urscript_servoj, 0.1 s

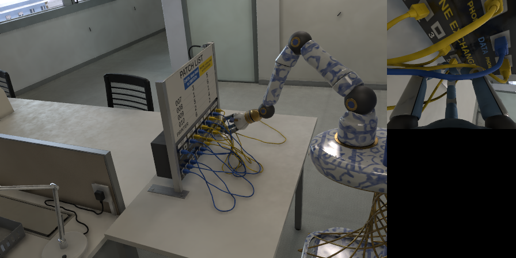R joints 33 53 25 118 -6 -46 39, 660 -77 93, 88 -1 -47, 23 -87 44, 3, tips 0 -12 147, 3 2 142, -11 6 148. Torso joints 564. Base. Camera 61 1359 938, 41 -78 -47, -90 -41 -12
servoj([0.5765, 0.9194, 0.4397, 2.0590, -0.1024, -0.8022, 0.6764])
rq_move(250)
set_thumb([0.000, -0.012, 0.147])
set_index([0.003, 0.002, 0.142])
set_middle([-0.011, 0.006, 0.148])
set_torso([0.564])
set_base([0.000, 0.000, 0.0000])

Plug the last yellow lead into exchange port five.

servoj([0.5677, 0.9319, 0.4392, 2.0262, -0.0998, -0.7866, 0.6747])
rq_move(237)
set_thumb([0.000, -0.011, 0.146])
set_index([0.017, 0.010, 0.150])
set_middle([-0.008, 0.005, 0.146])
set_base([0.000, 0.000, 0.0001])
